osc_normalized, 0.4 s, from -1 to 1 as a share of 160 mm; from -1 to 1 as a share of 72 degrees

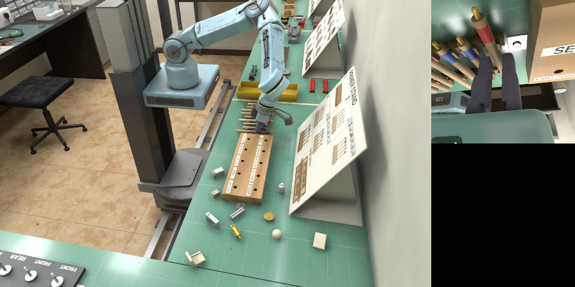R 455 -337 29, -26 -1 -97, 5 -100 0, 13. Base. Camera 588 -1319 743, -23 76 -61, 97 24 -7

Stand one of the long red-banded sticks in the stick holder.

[-0.010, 0.002, -0.035, 0.000, 0.000, 0.000, 0.65, 0.000, 0.000, 0.000]
